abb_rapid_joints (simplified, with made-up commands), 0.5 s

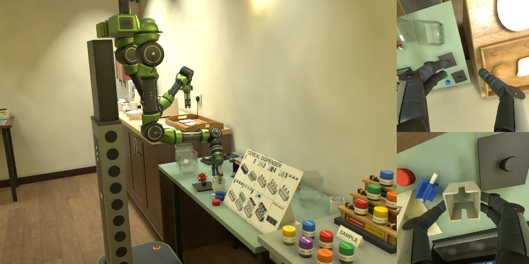R joints 2 -7 93 -39 -93 -79, 395 -299 821, 0 0 -100, 21 98 0, 52, tips 0 -35 145, 12 35 146, -12 35 146. L joints 11 16 119 -36 -108 -140, 505 367 1131, 0 0 -100, 32 95 1, 59, tips 0 38 145, 12 -38 146, -12 -38 147. Torso joints 745. Base. Camera -431 -1948 1494, 39 89 -22, 91 -41 -4
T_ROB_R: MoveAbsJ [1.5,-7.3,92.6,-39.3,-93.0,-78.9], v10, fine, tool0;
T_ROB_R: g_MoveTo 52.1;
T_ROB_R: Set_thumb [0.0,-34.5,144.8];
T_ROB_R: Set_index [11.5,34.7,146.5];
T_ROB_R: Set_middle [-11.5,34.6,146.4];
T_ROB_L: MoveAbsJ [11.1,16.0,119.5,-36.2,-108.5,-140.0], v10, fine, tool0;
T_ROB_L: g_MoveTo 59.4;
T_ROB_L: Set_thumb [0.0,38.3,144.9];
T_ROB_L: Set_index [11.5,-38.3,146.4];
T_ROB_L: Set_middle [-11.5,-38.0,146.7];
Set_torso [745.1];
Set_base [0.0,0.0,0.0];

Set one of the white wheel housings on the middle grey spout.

T_ROB_R: MoveAbsJ [0.8,6.1,92.4,-40.2,-102.3,-90.8], v300, fine, tool0;
T_ROB_R: g_MoveTo 37.1;
T_ROB_R: Set_thumb [0.0,-12.3,139.1];
T_ROB_R: Set_index [11.5,16.6,142.5];
T_ROB_R: Set_middle [-11.5,16.6,142.5];
T_ROB_L: g_MoveTo 59.5;
T_ROB_L: Set_thumb [0.0,38.6,145.0];
T_ROB_L: Set_middle [-11.5,-37.9,146.2];
Set_base [0.0,-0.1,0.0];
